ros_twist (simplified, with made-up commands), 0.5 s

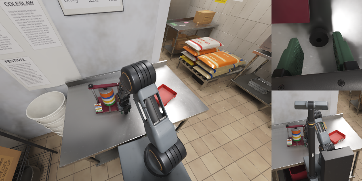R 434 93 40, 0 0 -100, 0 -100 0, 48. Base. Head -18 48. Camera 15 142 747, 63 -21 -75, -31 -95 0

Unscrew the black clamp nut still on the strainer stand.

twist: {linear: {x: 0.032, y: 0.094, z: 0.185}, angular: {x: 0.00, y: -0.01, z: -0.44}}
gripper: {position: 0.048}
cmd_vel: {linear: {x: 0.000, y: 0.000}, angular: {z: 0.000}}
head: {pan: 0.00, tilt: 0.00}
